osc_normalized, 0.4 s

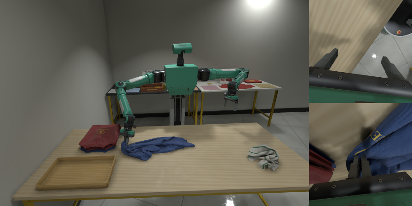R 653 -526 36, 33 -18 -92, 35 94 -6, 7. L 368 417 207, 0 -1 -100, -94 -35 0, 110. Base. Camera 1772 -289 797, -94 1 -35, 2 100 -3

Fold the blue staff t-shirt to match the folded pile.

[0.000, 0.002, -0.006, 0.000, 0.000, 0.000, 0.90, -0.001, -0.001, -0.100, 0.000, 0.000, 0.000, -1.00, 0.000, 0.000, 0.000]
